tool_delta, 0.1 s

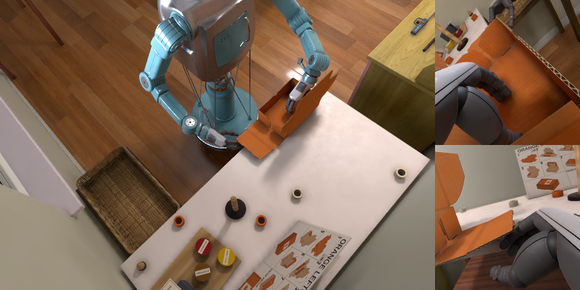R -38 1224 613, 85 47 23, 37 -23 -90, 27, tips 15 26 124, 21 69 125, 4 68 125. L 227 1204 761, 2 100 -3, 68 1 73, 67, tips 15 -6 124, 21 -87 125, 4 -88 125. Base. Camera 2021, -10 90 43, 99 11 0

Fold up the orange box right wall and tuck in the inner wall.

R538510486507495490501t500500500i500500499m500500500 L501501510499500500499t501497501i499496500m501500501 B500500500
